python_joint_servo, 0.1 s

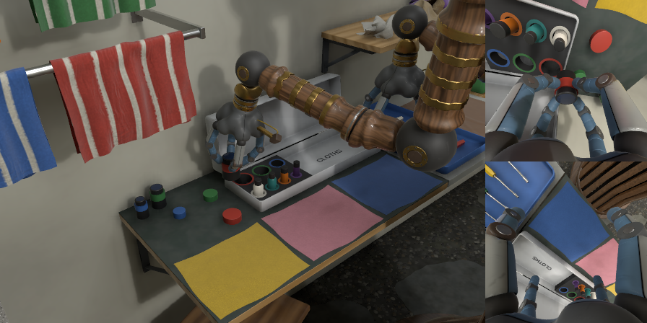R joints -20 -9 -8 124 -1 -115 -63, 402 -64 951, 0 0 -100, 0 100 0, 195, tips 0 -110 179, 109 0 179, 0 109 179, -109 0 179. L joints -58 7 72 103 -7 -89 -46, 628 326 902, 28 8 -96, -83 52 -20, 42, tips 0 30 178, 29 0 178, 0 -31 178, -32 0 178. Torso joints 567. Base. Camera -261 929 1541, 70 -50 -52, -60 -80 -5
right.servo_j([-0.351, -0.154, -0.137, 2.161, -0.024, -2.008, -1.094])
right.gripper.move(0.195)
right.move_thumb(0.000, -0.110, 0.179)
right.move_index(0.109, 0.000, 0.179)
right.move_middle(0.000, 0.109, 0.179)
right.move_ring(-0.109, 0.000, 0.179)
left.servo_j([-1.019, 0.127, 1.252, 1.804, -0.125, -1.545, -0.804])
left.gripper.move(0.042)
left.move_thumb(0.000, 0.030, 0.178)
left.move_index(0.029, 0.000, 0.178)
left.move_middle(0.000, -0.031, 0.178)
left.move_ring(-0.032, 0.000, 0.178)
torso.move(0.567)
base.move(0.000, 0.000, 0.000)

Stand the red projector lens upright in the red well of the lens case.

right.servo_j([-0.352, -0.154, -0.137, 2.162, -0.024, -2.010, -1.094])
left.servo_j([-1.056, 0.127, 1.247, 1.794, -0.111, -1.533, -0.819])
left.gripper.move(0.027)
left.move_thumb(0.000, 0.018, 0.173)
left.move_index(0.008, 0.000, 0.168)
left.move_middle(0.000, -0.013, 0.170)
left.move_ring(-0.011, 0.000, 0.169)
torso.move(0.566)
